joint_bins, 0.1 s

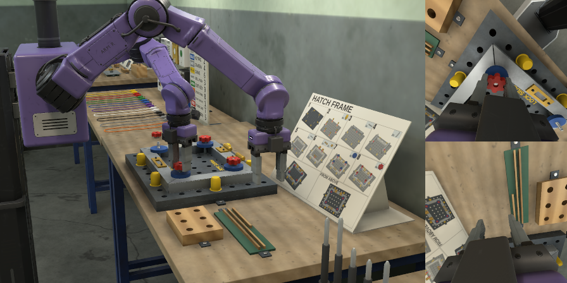R joints 137 22 -9 84 3 -59 90, 541 -429 942, 0 0 -100, -100 -3 0, 54. L joints 104 -15 69 78 86 83 96, 378 -174 911, 0 0 -100, -53 85 0, 37. Torso joints 753. Base. Camera 50 -1551 1384, 28 92 -27, 95 -30 -1

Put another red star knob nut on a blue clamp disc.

128 128 128 128 128 128 128 146 128 128 128 128 128 128 128 146 128 128 128 128
